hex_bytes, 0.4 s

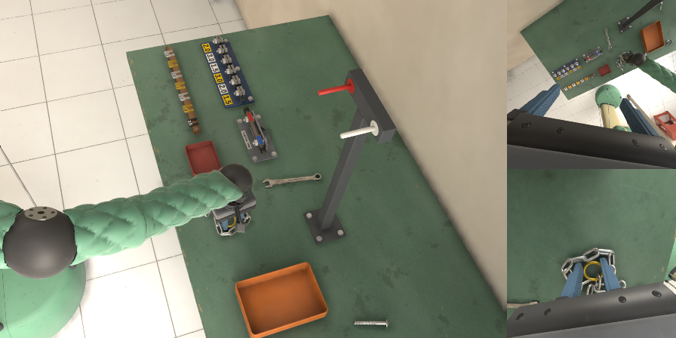R 24 1275 657, 0 100 0, -90 0 -44, 32. L 50 595 974, 0 100 0, -37 0 -93, 110. Camera 1296, 5 84 55, 100 -6 0

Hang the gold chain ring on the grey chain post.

7EB81E8137F97FE800718800800800800800800000
